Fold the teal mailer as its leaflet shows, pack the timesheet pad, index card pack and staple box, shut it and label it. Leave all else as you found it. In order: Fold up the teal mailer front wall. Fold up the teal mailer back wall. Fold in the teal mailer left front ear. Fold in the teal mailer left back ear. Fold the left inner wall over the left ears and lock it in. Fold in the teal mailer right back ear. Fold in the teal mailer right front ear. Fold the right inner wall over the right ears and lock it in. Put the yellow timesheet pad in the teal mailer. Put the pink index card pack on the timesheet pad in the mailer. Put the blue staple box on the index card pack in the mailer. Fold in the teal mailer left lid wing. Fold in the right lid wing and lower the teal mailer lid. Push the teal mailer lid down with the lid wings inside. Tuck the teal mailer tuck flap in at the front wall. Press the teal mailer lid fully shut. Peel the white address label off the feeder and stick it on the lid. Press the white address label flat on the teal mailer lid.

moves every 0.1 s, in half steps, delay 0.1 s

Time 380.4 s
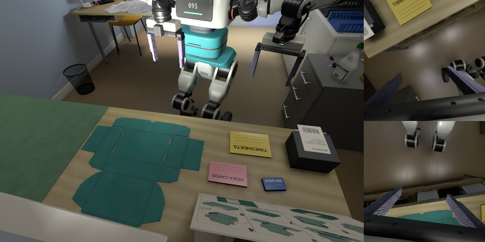C548 R483605427499600500586501449128e435546485 L587618405500600500414500551128e645557452

hold
B501500494
B502500479
R498500500 B504500462
L496500501 B505500453
B505500455
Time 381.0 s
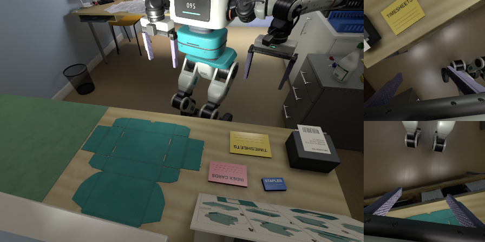C548 R472605432499600500581501441128e430546493 L574618399500600500420500559128e636557439

R500500500 L500500500 B503500467
L502500499 B502500485
R504500499 B508500498
L502500499 B520500502
B534500501
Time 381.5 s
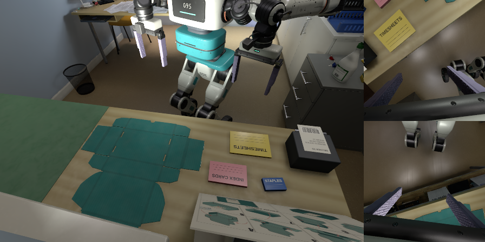C548 R464605432499600500577500436128e426546496 L563618393500600500423500564128e628557430

B545500500
B554500500
B558500500
B559500500
B556500500
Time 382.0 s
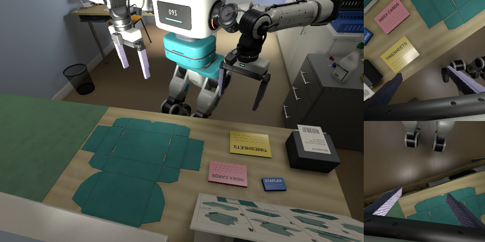C548 R445605409499600500577501436128e407546473 L544618370500600500423500564128e609557407

B549500501
B539500501
B527500500
B513500500
B503500505
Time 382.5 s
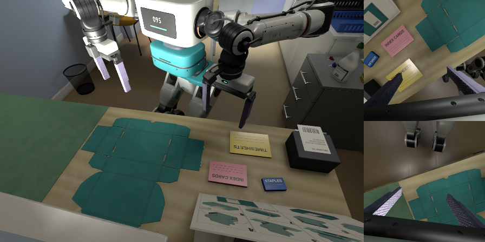C548 R432606393500600500577501436128e394546458 L532619355500600500423500564128e597557392

B501500517
B503500533
L502502499 B505500548
B506500558
R502500500 B507500564
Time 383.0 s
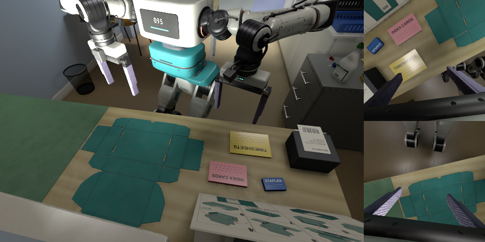C548 R445605384499600500585501448128e398546442 L549619360500600500415500552128e608557407

L502500500 B508500565
B507501562
B506501554
B504500542
L498498500 B503500526
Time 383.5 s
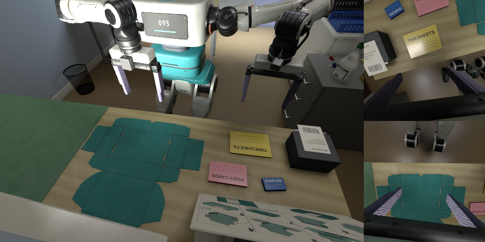C548 R466606372499600500595501468128e408546419 L573619372500600500405500533128e620556430

B501500510
R498500500 L498500498
hold
hold
R500500500 L500502500
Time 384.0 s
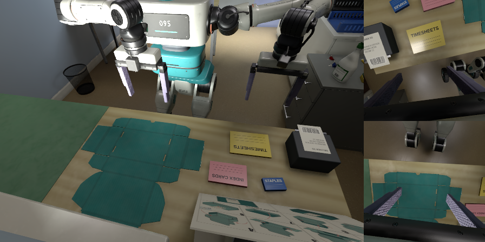C548 R468605372499600500595501470128e409546417 L575618373500600500405500531128e621557432

hold
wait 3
L496502500500502502500
L490504499502504504500e502512496
L482506498501508508500e501520490
L472508497501512512500e503530488
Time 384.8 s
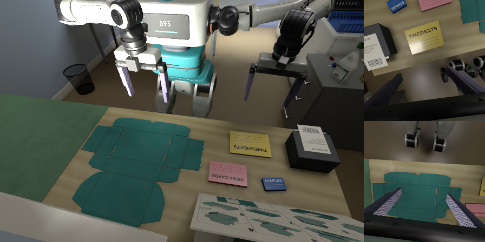C548 R468606372499600500595501470128e409546417 L572619373497600501406496534128e621559431

L464508496501514514500e502538482
L454510493502518516500e499538474
L446508493502524516500e497542468
L438506494500528518500e492540461
L428502493498532518500
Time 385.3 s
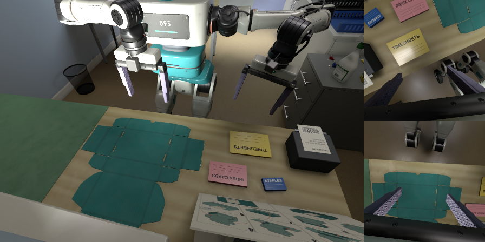C548 R468606372499600500595501470128e409546417 L559622371482598504417482552128e621570423

L422496494498536518500e483538448
Re500500500 L418490496498540516500e474528441
L416486498495542512500e470516437
L414478498493548509500e459508428
L418476500491548507500e457498431
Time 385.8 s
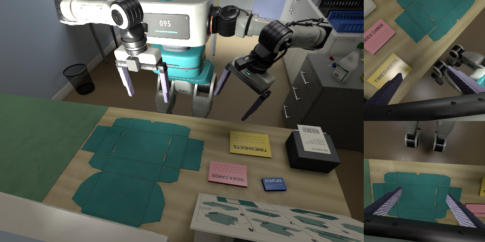C548 R468605372499600500595501470128e409546417 L536618370472595511447475581128e612577406

L425474503489548505500e454486437
Re500498500 L431470505490548501500e450474441
L439470508488544495500e449464447
L449472507487542493500e446456452
L457472506487540491500e451448463
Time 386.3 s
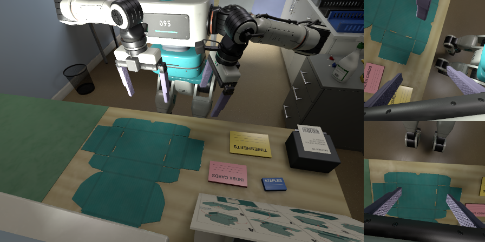C548 R468605372499600500595501470128e409546417 L518611372480597512487485598128e598569390

L465474505487534489500e455446471
L473476505487530487500e458450478
L480478504487526487500e461452484
L486480501489522489500e467456491
L490482499491518489500e474462495
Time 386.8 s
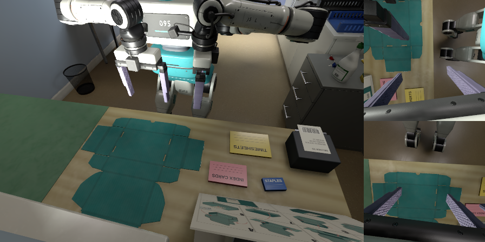C548 R468605372499600500595501470128e409546417 L511604373495600504515497599128e586555384

L494486499493512491500e480468498
L496492500495508493500e488476501
L498496500
L500498500500502500500
L500500500500502500500
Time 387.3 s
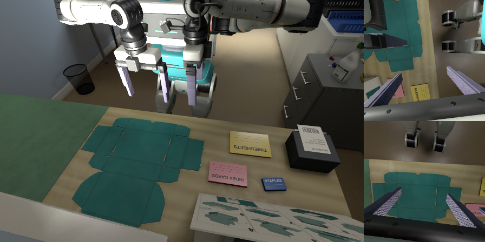C548 R468606372499600500595501470128e409546417 L510602373500600500522500598128e583550384

L500500500
hold
R496502500500504500482 L498504502500500500479
R471516491505534492500 L480526522496500502500
R439532482510568483464 L459552546492500501460
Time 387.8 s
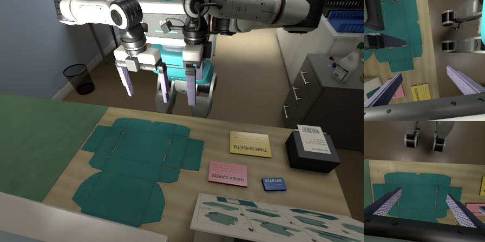C548 R465607371502600501591499459128e406547418 L508604375500600499522501598128e582550383

R422540478512584479500 L448564555492500501460
R422540478512586481460 L448566557492500503460
R424538476510586481461 L450566557492500503462e446500479
R424538474510588481464 L450566557492500503460
R428538475514590479500 L448564557492500503478
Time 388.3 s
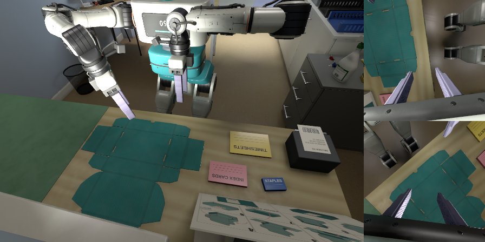C548 R444618365523597501530494405056e386557426 L494623391498599490522510597044e567551377

R436540474518590480487e454522534 L450564555494500503477
R458536474522588480500e472518521 L450566555494500503500
R486532477528584481489 L450566557492500503478
R506530480530578481500 L450564557492500503500
R518526482532572481490 L452560554492500503500
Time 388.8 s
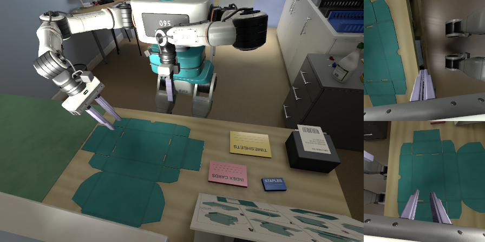C548 R435628358541591496451519415032e379563430 L480641407496598482522519596000e539556373

R528522483534572481500 L468538535
R534524481536576479489 L489514511
R536524479538578478500
R534526477538576478489
R532528479534568479500e502512498 L500498500
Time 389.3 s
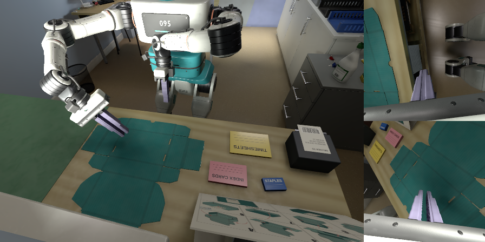C548 R444634352555583493418553479000e381569427 L476646411495598480521521595000e530559374

R530532483528558483500
R525548486519542488500
R521566490513524493500
R513564495506512497500
R504552500
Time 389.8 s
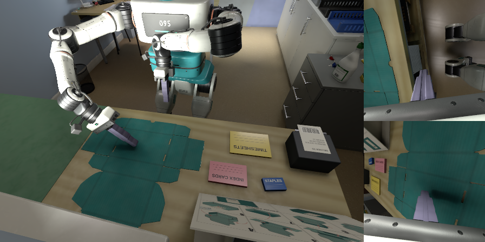C548 R451649349560579487423562518000e383576426 L476646411495598480522521595000e530559374

R504530520
R508520541
R512520559
R515520568
R515520568
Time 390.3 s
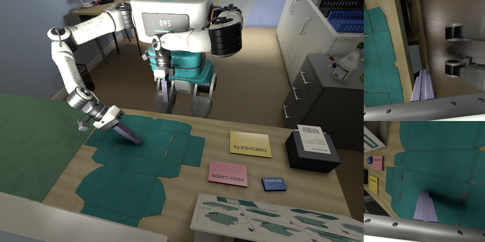C548 R453650357561578484424563517000e377575431 L476646411495598480522521595000e530559374

R513520568
R513520568
R514520566e486486517
R509520549
hold
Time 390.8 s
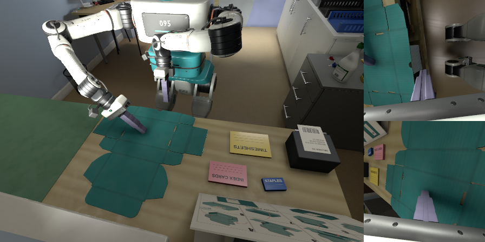C548 R455650370561578483424563517000e372571437 L476646411495598480522521595000e530559374

R502520518
hold
L502502498
L509512487496506502500
L516526476492512501500
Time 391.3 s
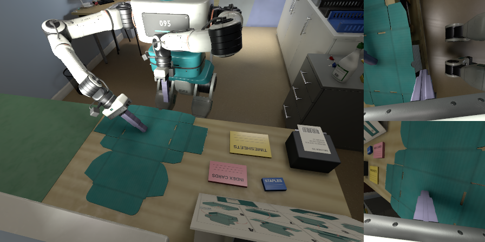C548 R455650371561578484424563517000e372571437 L477647410494597478523522595000e531559374

L510540477488508503500
L502550482481502506500
L496552480473500507500
L491540471469500507500
L492506477479500506500e467502511
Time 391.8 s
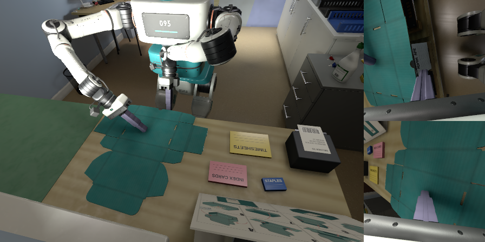C548 R455650371561578484424563517000e372571437 L477660403489590459525543587000e523566375

L497472490e500472502
L499458494504500500500
L497458492510500497500
L497462486521500492500
L496464483531500491500
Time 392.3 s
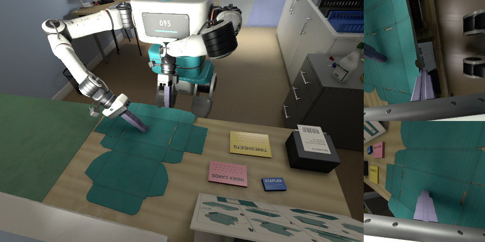C548 R455650371561578484424563517000e372571437 L477651401491593465526536589000e530558374

L492466477537500492500
L489468469537498490500
L488472463533498491500
L486478456527500495500
L485484450516500498500
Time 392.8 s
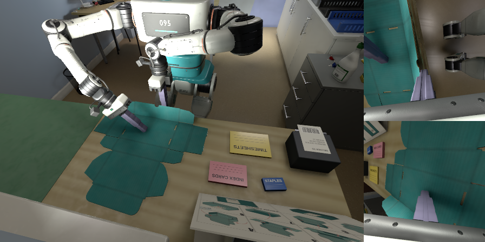C548 R456650371561578484424563517000e372570437 L475641395500600498528502596000e545558372

L483494444
L483506444501498506500
L483514448503498514500
L487522452502500516500
L490524463501500514500
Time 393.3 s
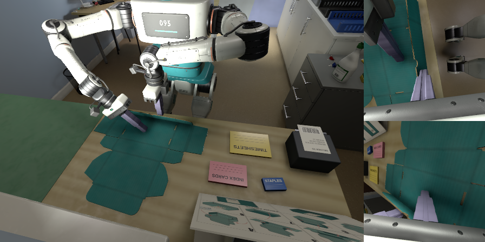C548 R456650371561578484424563517000e372571437 L471643382492600503528499596000e550563371

L497502490500500504500e508496501
L504474517497500494500
L509468535493498489500
L514476546495500487500
L514480546497500490500
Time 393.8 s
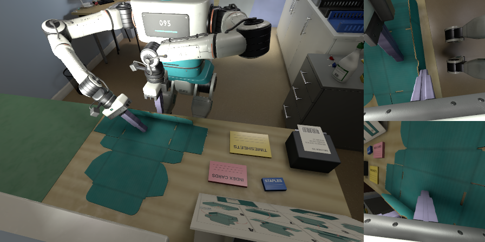C548 R456650371561578484424563517000e372571437 L473638388497600501528500596000e547558372

L510482537499500494540
L503482510500500498540
L496480483500500500540
L494486483500500500540
L497496494502500500540
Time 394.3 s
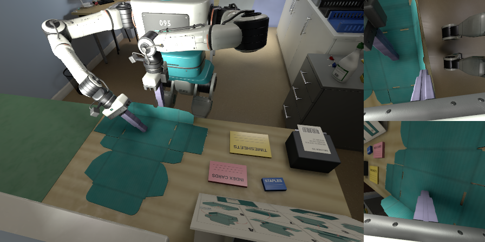C548 R456650371561578484424563517000e372571437 L473633390500600499527501596019e546555373

L500502498502500500529
hold
hold
hold
R499482506 L500526502498500500500
R494446499504496500513 L500552502494500499494e488514497
